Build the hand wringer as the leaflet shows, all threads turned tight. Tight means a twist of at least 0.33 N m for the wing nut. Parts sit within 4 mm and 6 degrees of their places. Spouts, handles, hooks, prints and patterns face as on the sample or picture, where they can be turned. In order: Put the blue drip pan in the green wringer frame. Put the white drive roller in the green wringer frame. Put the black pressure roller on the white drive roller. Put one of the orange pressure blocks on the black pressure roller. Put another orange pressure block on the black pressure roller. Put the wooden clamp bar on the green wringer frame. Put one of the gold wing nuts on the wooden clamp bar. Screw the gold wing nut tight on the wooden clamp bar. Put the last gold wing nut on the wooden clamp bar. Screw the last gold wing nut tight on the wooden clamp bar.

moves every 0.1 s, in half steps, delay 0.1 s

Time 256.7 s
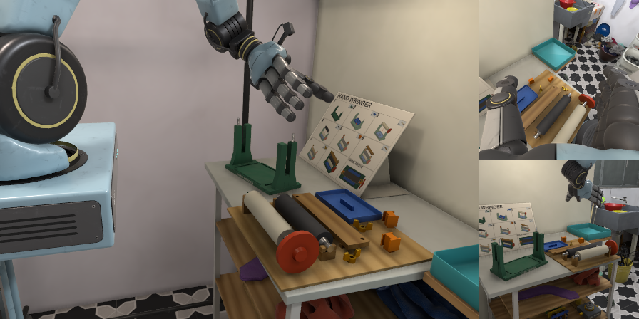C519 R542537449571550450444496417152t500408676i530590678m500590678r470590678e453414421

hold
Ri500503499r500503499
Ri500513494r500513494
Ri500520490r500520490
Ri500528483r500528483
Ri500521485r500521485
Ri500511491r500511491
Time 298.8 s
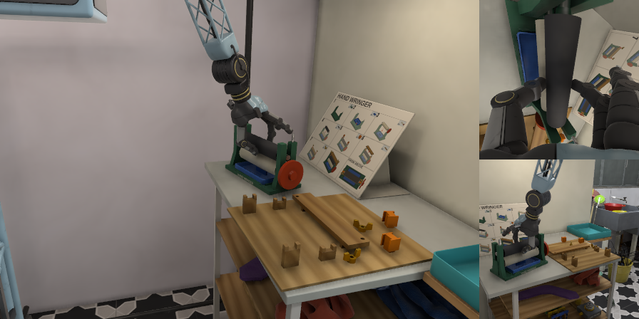C519 R523590538540588525575453546043t500465675i530599675m500531677r470599675e450429486

Rt500499500m500500501
Rm500501500
Rt500499500
Rt500499500
Rt500498500m500501499
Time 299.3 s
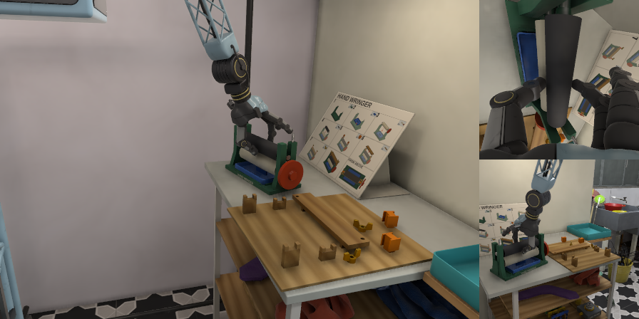C519 R523590538540588525575453546048t500463675i530599675m500534678r470599675e450429486

Rt500494500i500507496m500505500r500507496
Rt500493500i500514491m500506500r500514491
Rt500496500i500514491r500514491
R499498498t500499500i500514490m500502500r500514490
R496486496i500513490r500513490
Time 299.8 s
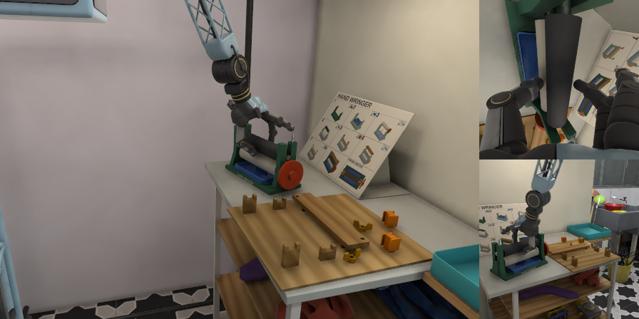C519 R523590538540588525575453546059t500458675i530612667m500539678r470612667e450429486

R489472492i500511491m500499500r500511491
R477454485t500504500m500495500
R466442477500504500500
R460440464501508497500t500504500i500501499m500495500r500501499
R459446449504514494500t500504500m500495500
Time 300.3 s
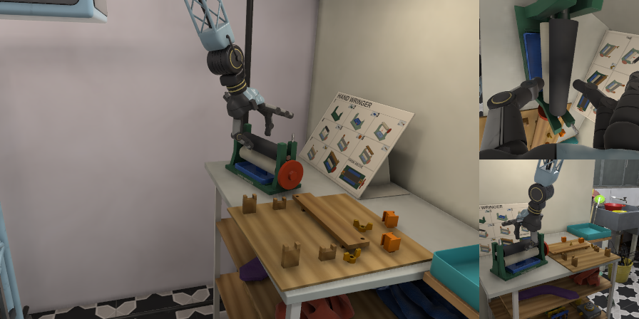C519 R518580534541588524576452545052t500460675i530625657m500536678r470625657e443416484

R476462434506522490500t500504500
R499476422507528488500t500504500
R523492415511532486500t500506499i500498502m500491498r500498502
R539502416513534487500t500500501i500499500m500500501r500499500e471522510
R546512417516534488500t500501500m500498500e495530512
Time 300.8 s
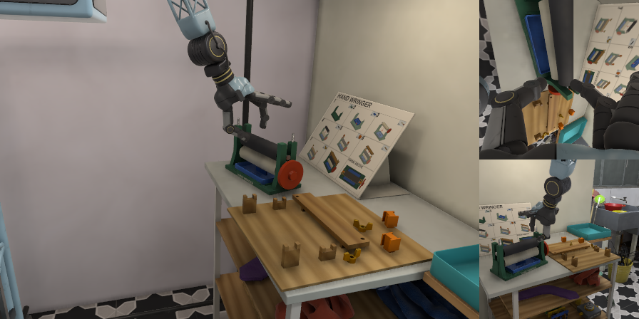C519 R516573516554582521578443523039t500466675i530624657m500528677r470624657e431413484

R551516419518534487500i500501499m500504501r500501499e514534511
R555518422521534488500t500501500i500503497r500503497e533532508
R558520424522534489500i500503497r500503497e552534506
R561522425524532490500i500505496r500505496e566532503
R559524426524530490500e580534499
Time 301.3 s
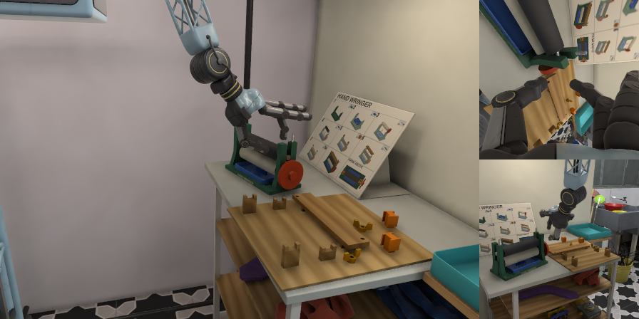C519 R530577496567573516574434489042t500466676i530620661m500531678r470620661e441421486

R561524425525530492500i500505496r500505496e586532493
R560522428529530495500i500503497r500503497e594528487
R562524427530528497500i500501499r500501499e602528481
R562524427530526498500e607526474
R560524428531526500500
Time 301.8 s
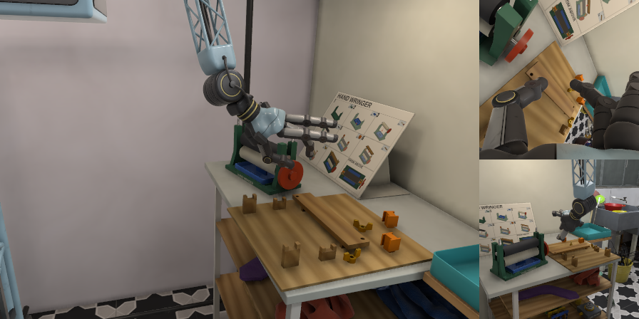C519 R546583477575565514563438454042t500466676i530625657m500531678r470625657e466429482

R560522428531524500500
R560522428530524503500
R562522427531524505500e613518444
R562522427532524506500e611516436
R562522427533522508500e614516424
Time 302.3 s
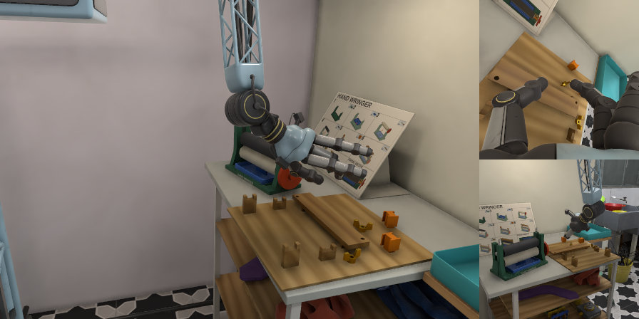C519 R562589458577562515550456426042t500466676i530625657m500531678r470625657e495434469

R562522427534522510500e615512412
R562520427532522511500e608508407
R561520430530520512500e602506400
R558520431529520513500e595504395
R557518434523516511500e578506406
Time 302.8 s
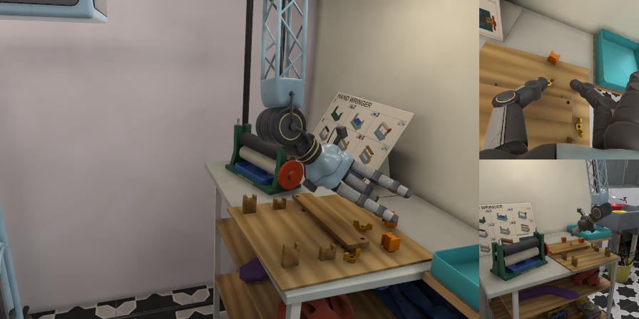C519 R578595440574564518536483408042t500466676i530625657m500531678r470625657e522437445

R550516439518510509500e562508418
R538512455512506505500
R523508471506504504500
R513504485
R507502492501500502500
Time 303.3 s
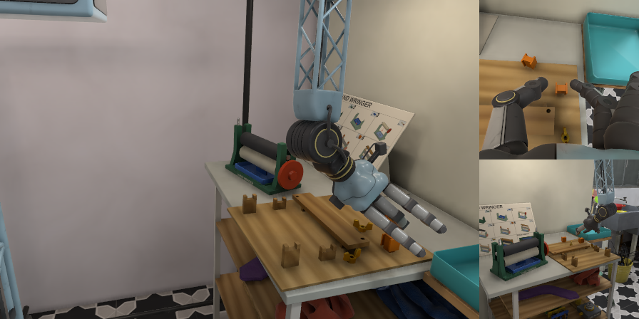C519 R588599428572566520529497404042t500466676i530625657m500531678r470625657e532438431

R504500496
R503500496
hold
hold
hold
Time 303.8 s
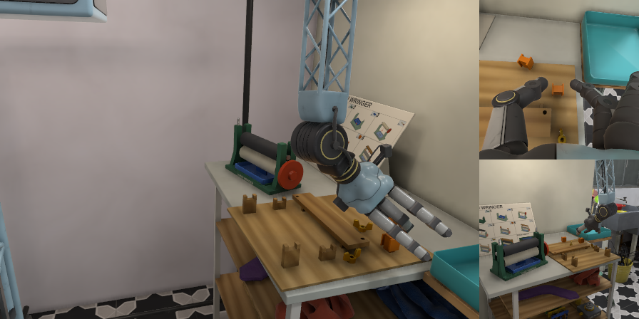C519 R589599427572567520529497404042t500466676i530625657m500531678r470625657e532438430

R499510498
R499520498
R501532497
R502538499e504540500
R499540498500498500500e504540500
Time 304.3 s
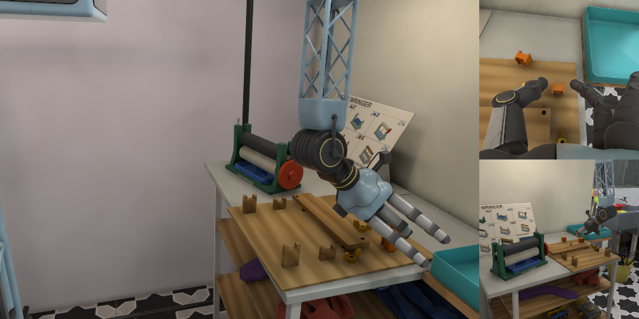C519 R589605426572567520529497404042t500466676i530625657m500531678r470625657e533444430

R500532500e503534501
R499520498e502522499
R499510498e499510503
hold
hold
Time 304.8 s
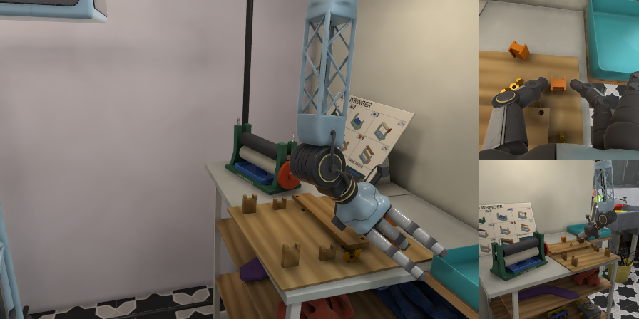C519 R589609426572567521530497405042t500466676i530625657m500531678r470625657e534449430

R500502500
Rt500501500m500498500
Rt500504500m500495500
hold
Rt500504500m500495500
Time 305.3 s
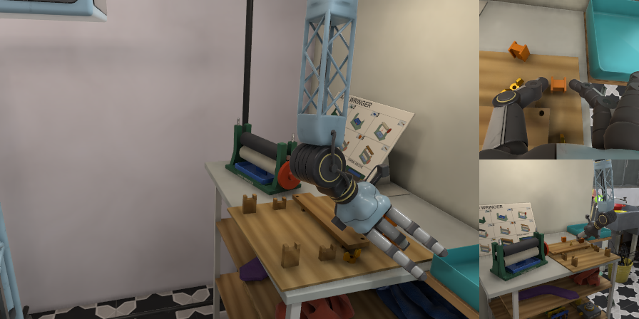C519 R589610426571567521530497405036t500469676i530625657m500528678r470625657e534449430

Rt500504500m500495500
Rt500504500m500495500
Rt500504500m500495500
Rt500501500m500499500
Rt500510497i500497502m500483494r500497502
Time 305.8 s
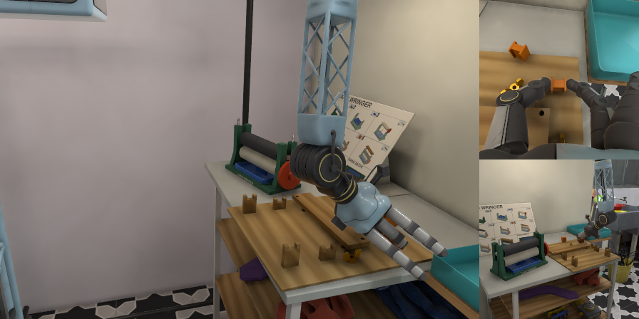C519 R589610426571567521530497405027t500473676i530625657m500523678r470625657e534449430

Rt500522492i500494505m500466484r500494505
Rt500531486i500493506m500455474r500493506
Ri500492506m500457475r500492506
Rt500531486i500492506m500455475r500492506
Ri500492506m500455474r500492506
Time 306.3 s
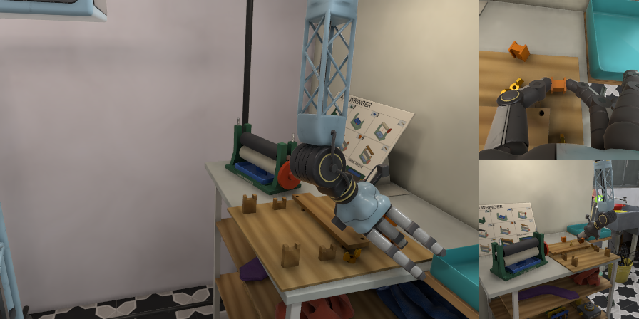C519 R589610426571567521530497405023t500475675i530614665m500521677r470614665e534449430

Ri500492505r500492505
R500498500i500492505r500492505
R498486501i500492505r500492505
R496472504i500492505r500492505
R485466523
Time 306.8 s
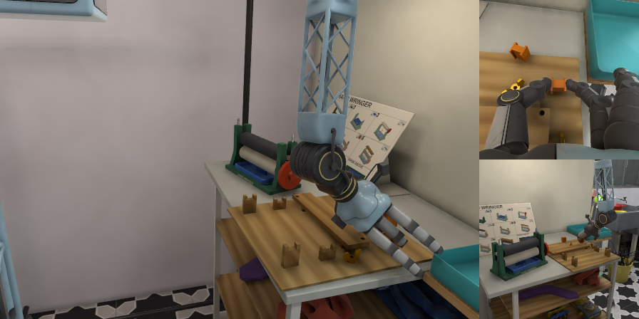C519 R589607427572567521530497405023t500475675i530603673m500521677r470603673e533446430

R471466545
R459466570500498500500e465464546
R450466585500494500500e455464558
R446462589500492500500e448462561
R446458589500494500500
